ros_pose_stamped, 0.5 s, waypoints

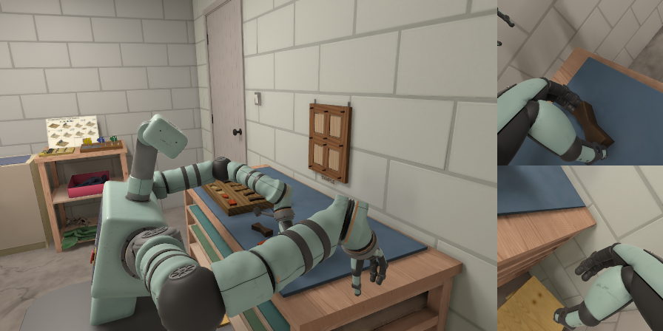R 497 -458 149, 0 -4 -100, 97 26 -1, 50, tips 13 8 104, 17 70 106, 4 71 105. L 493 -138 32, 0 0 -100, 13 99 0, 54, tips 13 -6 104, 18 -72 105, 3 -73 105. Base. Camera 58 -887 568, 37 89 -27, 92 -40 -3
right_pose: {position: {x: 0.4965, y: -0.4580, z: 0.1492}, orientation: {x: 0.609, y: 0.793, z: -0.016, w: 0.011}}
right_gripper: {position: 0.0505}
right_thumb: {thumb_x: 0.0127, thumb_y: 0.0078, thumb_z: 0.1043}
right_index: {index_x: 0.0173, index_y: 0.0705, index_z: 0.1057}
right_middle: {middle_x: 0.0035, middle_y: 0.0712, middle_z: 0.1052}
left_pose: {position: {x: 0.4925, y: -0.1378, z: 0.0324}, orientation: {x: -0.063, y: -0.998, z: 0.000, w: 0.001}}
left_gripper: {position: 0.0541}
left_thumb: {thumb_x: 0.0129, thumb_y: -0.0058, thumb_z: 0.1044}
left_index: {index_x: 0.0177, index_y: -0.0723, index_z: 0.1050}
left_middle: {middle_x: 0.0031, middle_y: -0.0729, middle_z: 0.1049}
base: {forward: 0.0000, left: 0.0000, turn_left: 0.000}

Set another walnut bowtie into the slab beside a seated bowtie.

right_pose: {position: {x: 0.4966, y: -0.4582, z: 0.1490}, orientation: {x: 0.609, y: 0.793, z: -0.016, w: 0.012}}
right_gripper: {position: 0.0503}
right_thumb: {thumb_x: 0.0128, thumb_y: 0.0078, thumb_z: 0.1044}
right_index: {index_x: 0.0176, index_y: 0.0709, index_z: 0.1057}
left_pose: {position: {x: 0.4987, y: -0.0894, z: 0.0865}, orientation: {x: 0.007, y: -1.000, z: -0.001, w: 0.001}}
left_gripper: {position: 0.0391}
left_thumb: {thumb_x: 0.0139, thumb_y: -0.0238, thumb_z: 0.1034}
left_index: {index_x: 0.0169, index_y: -0.0592, index_z: 0.1040}
left_middle: {middle_x: 0.0033, middle_y: -0.0662, middle_z: 0.1041}
base: {forward: 0.0000, left: 0.0001, turn_left: 0.000}
